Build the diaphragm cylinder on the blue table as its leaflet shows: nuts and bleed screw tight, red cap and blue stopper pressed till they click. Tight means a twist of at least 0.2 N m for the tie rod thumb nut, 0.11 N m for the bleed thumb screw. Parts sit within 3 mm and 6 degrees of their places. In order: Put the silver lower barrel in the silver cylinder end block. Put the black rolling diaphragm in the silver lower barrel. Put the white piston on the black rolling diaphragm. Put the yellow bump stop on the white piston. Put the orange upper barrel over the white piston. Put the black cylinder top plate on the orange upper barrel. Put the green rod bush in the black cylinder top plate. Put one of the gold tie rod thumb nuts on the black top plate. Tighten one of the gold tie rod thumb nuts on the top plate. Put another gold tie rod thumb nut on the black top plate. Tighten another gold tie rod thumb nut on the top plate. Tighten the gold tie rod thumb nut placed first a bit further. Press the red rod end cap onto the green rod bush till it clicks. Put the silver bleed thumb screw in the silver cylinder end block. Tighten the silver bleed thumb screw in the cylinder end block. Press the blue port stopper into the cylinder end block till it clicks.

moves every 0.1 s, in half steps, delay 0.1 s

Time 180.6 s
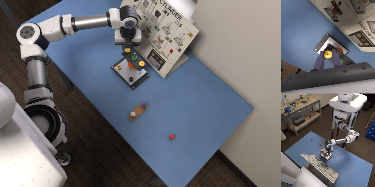C567 R504728399500600500600500498024e416681378

R500500500500612500500
R500500500500604502510
R500500502502574500508
R500500502502534500500
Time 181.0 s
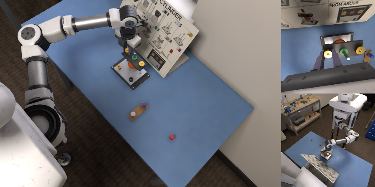C567 R504728398500600500570500428024e416682378

R498500500500472500500
R500500500498420500500
R500500500498392500500e502494500
R500498500500388500500
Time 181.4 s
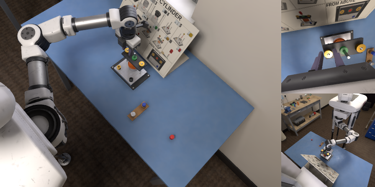C567 R504728399500600500577500436032e416682378

R500500500500388500500
R500500500500388500500
R500500500498388500500
R500500500498388498500
